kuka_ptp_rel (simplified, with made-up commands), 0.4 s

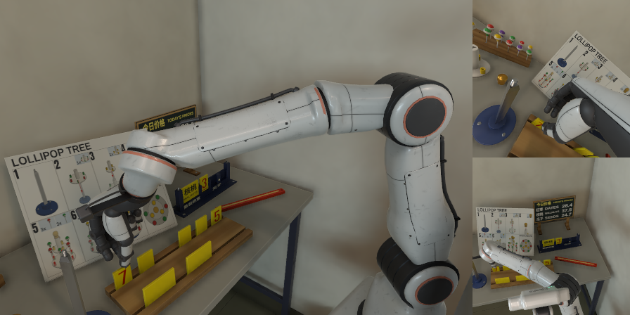R joints -54 11 95 -48 59 44, 489 457 103, -1 0 -100, 99 17 -1, 21, tips 21 45 177, 34 87 178, 9 87 178, -14 57 94, -31 56 84. Torso joints 242. Base. Camera -59 599 562, 69 -60 -41, -65 -76 1

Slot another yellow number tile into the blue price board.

PTP_REL {A1 -0.13, A2 0.80, A3 2.34, A4 -0.59, A5 -3.08, A6 3.33}
GRIP(9.2)
SET_thumb({thumb_x 0.0, thumb_y 6.4, thumb_z 0.0})
SET_index({index_x 0.0, index_y -4.2, index_z 0.0})
SET_middle({middle_x 0.0, middle_y -5.9, middle_z 0.0})
